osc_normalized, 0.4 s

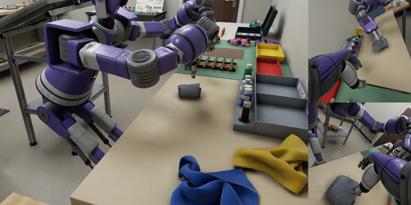R 474 57 100, -1 3 -100, -45 89 3, 70, tips 15 4 125, 24 89 126, 6 89 126, -10 40 66. L 505 278 153, 0 0 -100, -57 82 0, 42, tips 15 -18 124, 24 -75 125, 6 -76 125, -10 -40 66. Base. Camera 665 -950 455, -30 84 -45, 94 33 0

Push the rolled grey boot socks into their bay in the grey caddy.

[0.063, -0.119, 0.082, 0.068, 0.033, -0.024, -0.46, 0.000, 0.000, 0.000, 0.000, 0.000, 0.000, 0.000, 0.000, 0.000, 0.000, 0.000, 0.000, 0.000, 0.000, 0.000, 0.000, 0.000, 0.000, 0.12, 0.000, 0.000, 0.000, 0.000, 0.000, 0.000, 0.000, 0.000, 0.000, 0.000, 0.000, 0.000, 0.000, 0.000, 0.000]
